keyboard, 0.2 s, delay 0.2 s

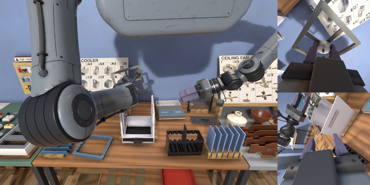R 202 348 648, -89 43 15, 44 71 55, 56. L -60 313 754, -4 20 98, -70 -71 12, 38. Base. Camera 608, -1 44 90, 100 3 0

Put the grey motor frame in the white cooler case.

L> d13 f4 i6 e4 j4 x11
